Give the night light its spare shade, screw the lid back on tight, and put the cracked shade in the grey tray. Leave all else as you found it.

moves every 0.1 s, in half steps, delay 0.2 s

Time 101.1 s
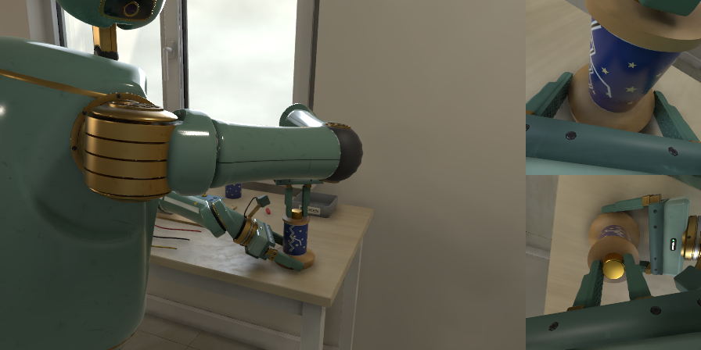C515 R521586484500600500407500462027e529532411 L526612484587548509510500400098e422580524

R499502498497390499500
R499502498497392499500
R499502498497392499500
R499502498497390499500
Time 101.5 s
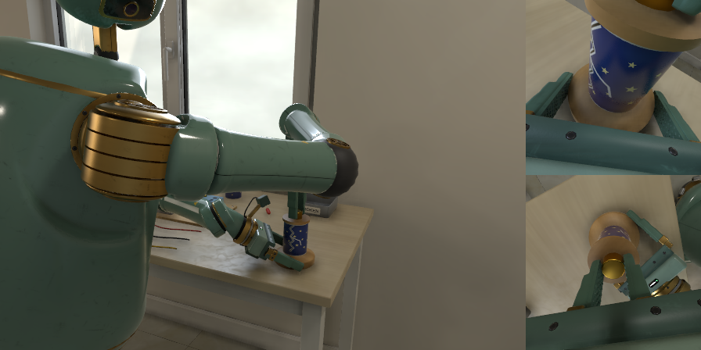C515 R521586484500600500457500410027e528537412 L526612484587548509510500400098e422580524

R499502498497390499500
R499502498497390499500
R499502498496390498500
R501502497496390498500e484528506
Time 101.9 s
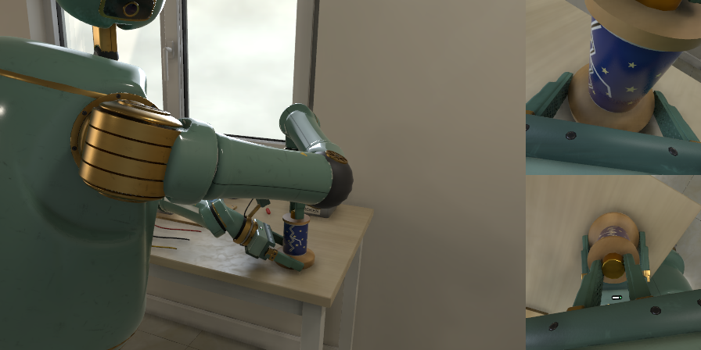C515 R521586484500600501547501412027e526543412 L526612484587548509510500400098e422580524

R499504496497390499500
R498504497497390499500
R498504497496390498500
R501504497496398498500
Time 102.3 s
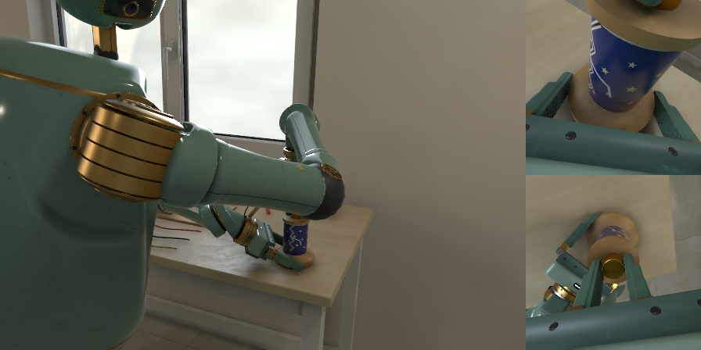C515 R521586484500600501597501476027e523549413 L526612484587548509510500400098e422580524

R501504497497438499500
R501504497497478499500
hold
hold
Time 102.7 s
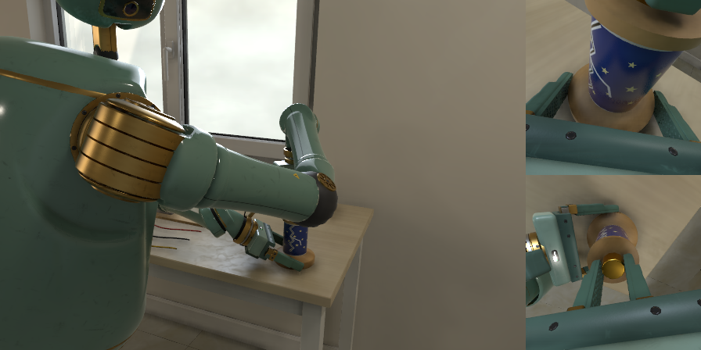C515 R521586484500600501594500535027e521551414 L526612484587548509510500400098e422580524

R501504497500548500513e503500498
R501504497502594499500
R497500499502610499500
R497496499502610499500
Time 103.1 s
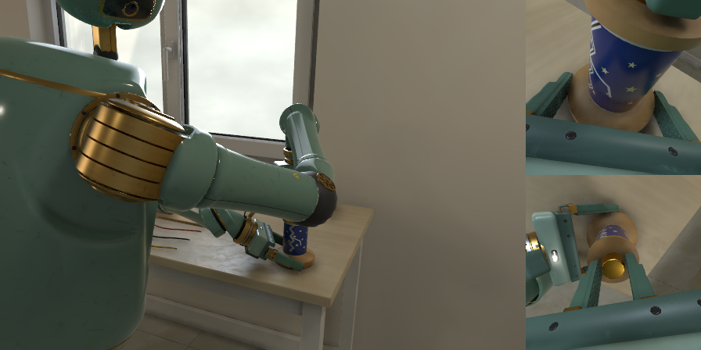C515 R521587484500600500599500512040e522550413 L526612484587548509510500400098e422581525

R500498500503610501500
R500498500503610501500
R500498500503610501500
R500498500503610501500e508482497
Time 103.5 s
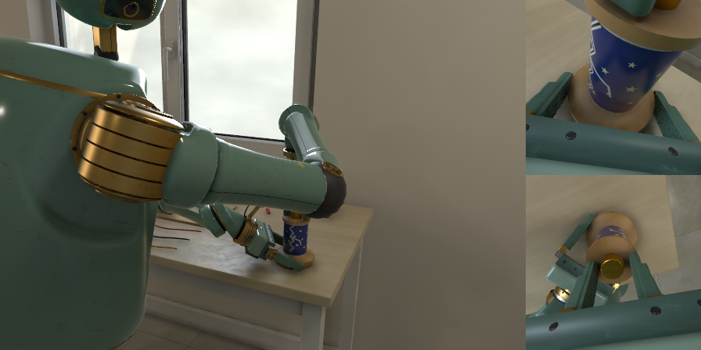C515 R521587484500600500575500434040e526544412 L526612484587548509510500400098e422581525

R499498498503610501500
R497498499503610501500
R498498501503608501500
R500498500501608502500
